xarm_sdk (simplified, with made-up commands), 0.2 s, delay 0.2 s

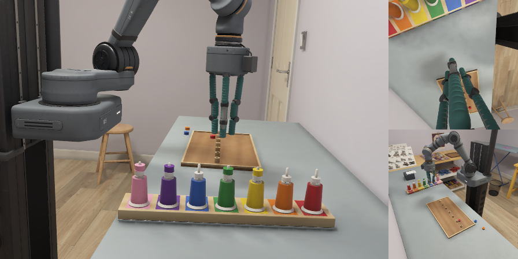R 460 -49 142, 0 -1 -100, -89 -46 0, 33. Base. Camera 431 -923 335, -5 97 -22, 100 6 5
arm.set_servo_cartesian([459.8, -48.7, 141.5, 179.8, -0.6, -62.5])
arm.set_gripper_position(217)
base.move(0.0, 0.0, 0.0)

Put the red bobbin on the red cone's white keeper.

arm.set_servo_cartesian([455.1, 53.5, 133.3, 180.0, -0.2, -54.7])
base.move(0.0, -0.1, 0.0)
